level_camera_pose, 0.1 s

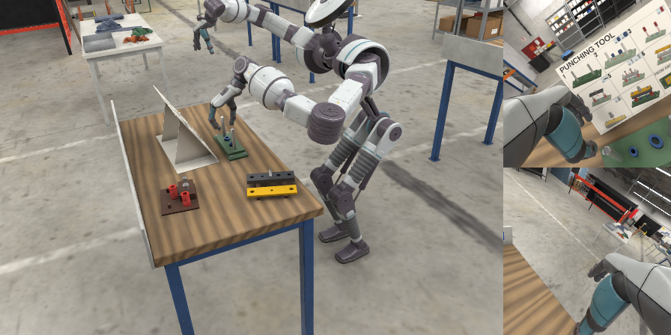R -301 560 2177, 0 100 -1, -64 1 77, 119, tips 21 -14 152, 30 130 154, 6 130 155. L -174 724 1572, 1 100 -1, 91 0 42, 41, tips 22 -27 153, 34 -89 155, 9 -89 154. Base. Camera 894, -4 52 85, 100 8 0
R425640794500600499436501577119t500500500i500500500m500500500 L456681643501600499591500542041t500500500i500500500m500500500 B500500500

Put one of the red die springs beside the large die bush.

R425640795 L453683630501600499590500544041t499500500
